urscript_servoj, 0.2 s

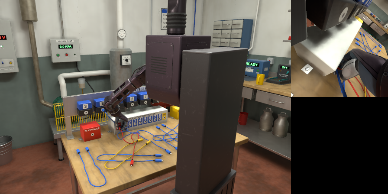R joints 69 4 -128 43 -99 70 -24, 546 -133 867, 16 11 -98, -18 -97 -14, 7, tips 12 29 104, 17 50 106, 4 49 106, -10 44 103, -23 43 92. Torso joints 832. Base. Camera -406 584 1414, 68 -67 -28, -70 -71 0
servoj([1.2119, 0.0760, -2.2278, 0.7444, -1.7337, 1.2191, -0.4174])
rq_move(232)
set_thumb([0.012, 0.029, 0.104])
set_index([0.017, 0.050, 0.106])
set_middle([0.004, 0.049, 0.106])
set_ring([-0.010, 0.044, 0.103])
set_little([-0.023, 0.043, 0.092])
set_torso([0.832])
set_base([0.000, 0.000, 0.0000])

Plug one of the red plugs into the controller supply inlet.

servoj([1.2297, 0.0960, -2.2359, 0.8074, -1.7515, 1.2164, -0.3674])
rq_move(255)
set_thumb([0.018, 0.065, 0.083])
set_index([0.016, 0.027, 0.095])
set_middle([0.004, 0.038, 0.100])
set_ring([-0.009, 0.038, 0.100])
set_base([0.000, 0.000, 0.0001])
